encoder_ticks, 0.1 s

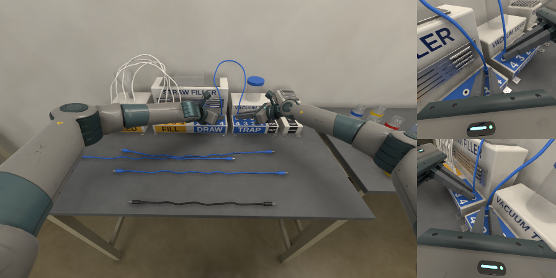R joints 75 39 -87 73 -65 26 -41, 840 -141 73, 54 68 -50, 79 -62 1, 12. L joints 82 20 -100 78 -136 27 50, 838 -46 68, 65 -53 -54, -63 -78 0, 12. Torso joints 700. Base. Camera 131 2 571, 73 1 -68, 2 -100 0
2897,2486,1062,2881,1308,2341,1581,12,2981,2276,910,2941,499,2352,2612,12,700,0,0,2048

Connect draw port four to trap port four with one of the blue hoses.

2888,2460,1044,2835,1302,2362,1577,0,2986,2249,863,2894,564,2336,2577,0,698,0,0,2048
